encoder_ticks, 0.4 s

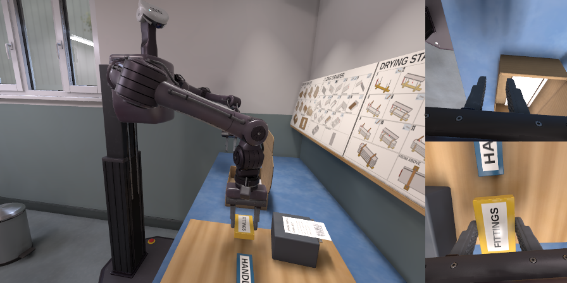R joints 80 54 -103 81 -68 -3 24, 509 -345 70, 0 0 -100, -100 -5 0, 54. L joints 61 69 -73 112 -68 6 40, 418 208 149, 0 -42 -91, 100 0 0, 30. Torso joints 777. Base. Camera 497 -876 437, -16 96 -22, 98 17 3
2962,2659,878,2965,1273,2019,2326,54,2745,2831,1218,3320,1272,2117,2503,30,777,0,0,2048

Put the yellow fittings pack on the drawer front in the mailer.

3028,2625,898,3073,1188,2018,2674,52,2748,2829,1219,3317,1269,2119,2503,30,775,0,0,2048
